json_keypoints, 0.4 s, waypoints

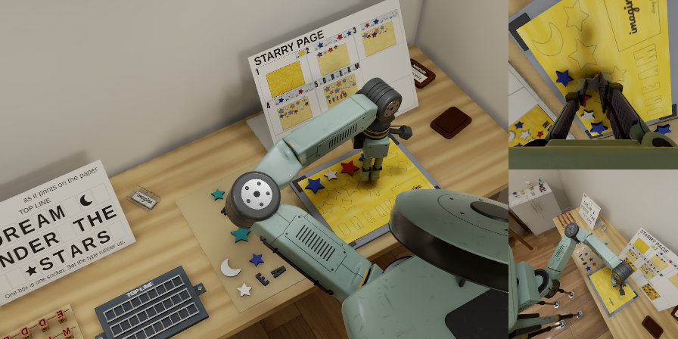R 607 -184 894, 0 0 -100, -91 41 0, 22. Base. Camera -101 448 2147, 54 -25 -80, -48 -88 -5
{"arm": {"points": [606.9, -184.1, 1014.5, 626.3, -192.7, 894.5, 588.1, -175.6, 894.4]}, "base": [0.0, 0.0, 0.000]}

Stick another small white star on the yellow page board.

{"arm": {"points": [608.1, -184.2, 1001.6, 625.1, -191.6, 881.6, 591.7, -176.9, 881.5]}}
